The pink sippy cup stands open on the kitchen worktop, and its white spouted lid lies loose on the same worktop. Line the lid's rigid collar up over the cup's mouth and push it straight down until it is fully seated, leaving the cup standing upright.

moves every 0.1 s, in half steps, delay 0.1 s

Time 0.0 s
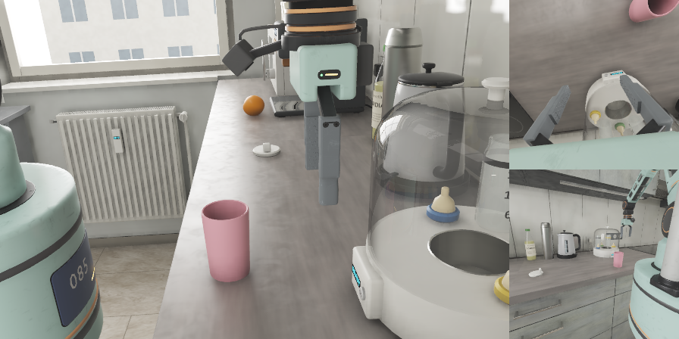C521 R511545357500600500497500600080e435431372

hold
R499500508
R497500523
R496502549
R492504580
R490506605
R489506621
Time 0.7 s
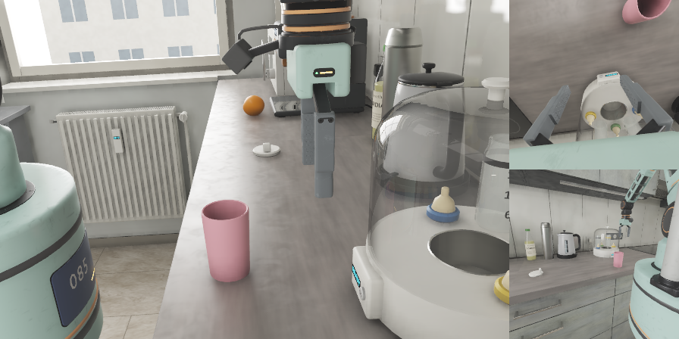C521 R511545364500600500497500600080e435430374

R488506629
R487506634
R487506634
R487506634
R489506633
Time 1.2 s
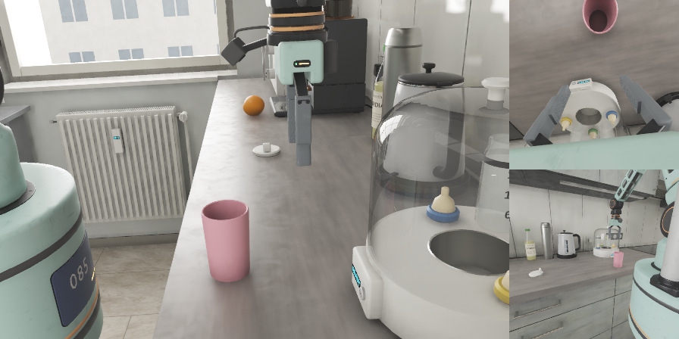C521 R509547390500600500497500600080e435428385

R489508635
R487508636
R487508636
R487506634e521510541
R489506633
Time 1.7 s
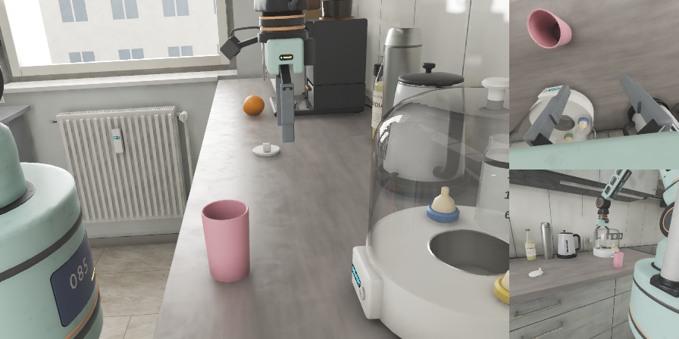C521 R506548419500600500497500600080e437428395

R487506634
R489506633
R487506636
R487506636
R487508636
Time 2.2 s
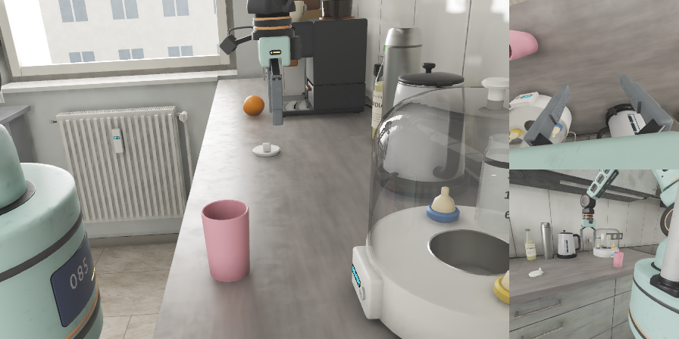C521 R504550447500600500497500600080e443431405

R487508636
R489508633
R487506634
R489508633
R489508633e527542571
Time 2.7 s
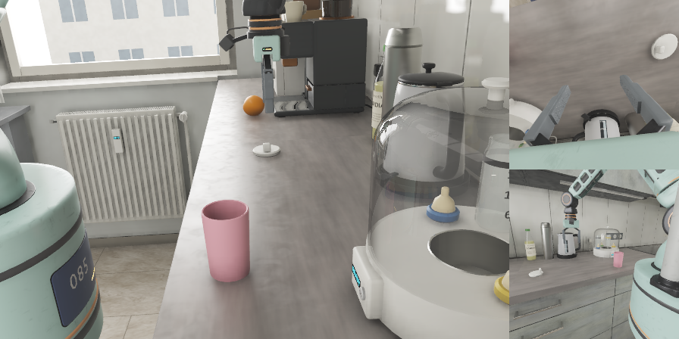C521 R501551475500600500497500600080e448437419

R489514633e528548573
R488520631
R486530632
R488538627
R488554619
